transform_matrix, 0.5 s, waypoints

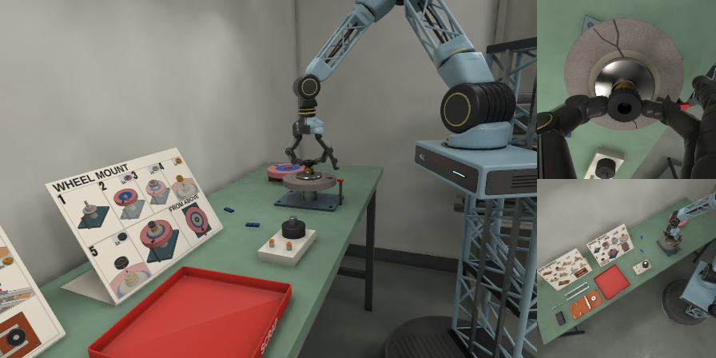R 500 -256 149, -1 0 -100, -99 10 1, 36, tips 0 -33 159, 30 94 176, 0 26 159, -30 94 176. Camera 636 943 439, 2 -96 -27, -100 0 -6
matrix: -0.104 -0.995 -0.014 0.500 -0.995 0.104 -0.002 -0.256 0.004 0.014 -1.000 0.149; gripper: 0.036; thumb: 0.000 -0.033 0.159; index: 0.030 0.094 0.176; middle: 0.000 0.026 0.159; ring: -0.030 0.094 0.176

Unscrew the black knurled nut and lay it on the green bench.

matrix: -0.193 -0.981 -0.010 0.501 -0.981 0.193 0.001 -0.256 0.001 0.010 -1.000 0.151; gripper: 0.038; thumb: 0.000 -0.034 0.159; index: 0.030 0.095 0.176; middle: 0.000 0.027 0.158
